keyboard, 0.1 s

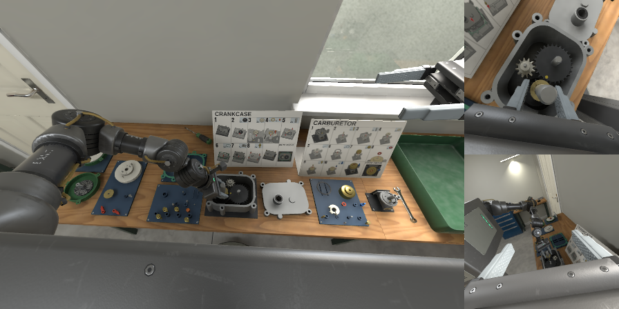R 309 201 275, -96 24 15, 18 8 98, 110. L -37 659 267, 46 88 9, 25 -3 -97, 46. Base. Head 3 56. Camera 750, 0 83 56, 100 0 0

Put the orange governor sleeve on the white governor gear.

L> a3 r6 s1 q2
